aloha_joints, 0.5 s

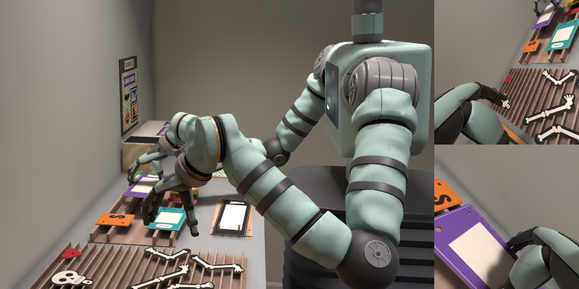R joints 30 13 -14 94 29 -90 51, 562 -161 63, 8 0 -100, 100 -1 8, 81, tips 13 -11 103, 18 83 105, 4 83 105. L joints 9 41 8 128 86 -107 35, 404 304 153, 1 0 -100, -91 42 -1, 81, tips 13 10 103, 20 -89 104, 6 -90 105. Torso joints 285. Base. Camera 260 1084 505, 8 -97 -25, -100 -9 2
[0.152, 0.721, 0.146, 2.233, 1.497, -1.868, 0.605, 1.00, 0.013, 0.010, 0.103, 0.020, -0.089, 0.104, 0.006, -0.090, 0.105, 0.518, 0.219, -0.246, 1.647, 0.510, -1.565, 0.891, 1.00, 0.013, -0.011, 0.103, 0.018, 0.083, 0.105, 0.004, 0.083, 0.105, 0.285, 0.000, 0.000, 0.000]

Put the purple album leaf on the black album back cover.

[0.154, 0.722, 0.145, 2.231, 1.497, -1.869, 0.606, 1.00, 0.013, 0.010, 0.103, 0.020, -0.089, 0.104, 0.006, -0.090, 0.105, 0.240, 0.226, -0.423, 2.086, 0.470, -1.816, 1.136, 0.82, 0.012, -0.004, 0.105, 0.018, 0.078, 0.105, 0.004, 0.079, 0.105, 0.284, 0.000, 0.000, 0.000]
